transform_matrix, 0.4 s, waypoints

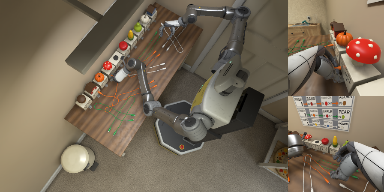R 518 -333 203, 0 54 -84, 100 0 0, 40, tips 14 23 134, 25 79 135, 6 79 135, -11 80 131. L 729 77 32, 54 0 -84, -1 -100 0, 0, tips 18 -39 122, 20 -59 123, 7 -48 68, -11 -47 60. Base. Camera 302 523 1513, 9 -28 -96, -87 -49 6
right matrix: -0.003 1.000 -0.002 0.518 0.840 0.003 0.543 -0.333 0.543 0.000 -0.840 0.203; gripper: 0.040; thumb: 0.014 0.023 0.134; index: 0.025 0.079 0.135; middle: 0.006 0.079 0.135; ring: -0.011 0.080 0.131
left matrix: 0.841 -0.014 0.541 0.729 -0.014 -1.000 -0.004 0.077 0.541 -0.004 -0.841 0.032; gripper: 0.000; thumb: 0.018 -0.039 0.122; index: 0.020 -0.059 0.123; middle: 0.007 -0.048 0.068; ring: -0.011 -0.047 0.060
base: 0.000 0.000 0.000

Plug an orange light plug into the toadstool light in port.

right matrix: -0.002 1.000 -0.003 0.519 0.840 0.003 0.543 -0.333 0.543 -0.001 -0.840 0.203; gripper: 0.039
left matrix: 0.840 -0.014 0.542 0.737 -0.014 -1.000 -0.006 0.076 0.542 -0.003 -0.840 0.031; thumb: 0.021 -0.061 0.111; index: 0.023 -0.039 0.111; middle: 0.007 -0.049 0.067
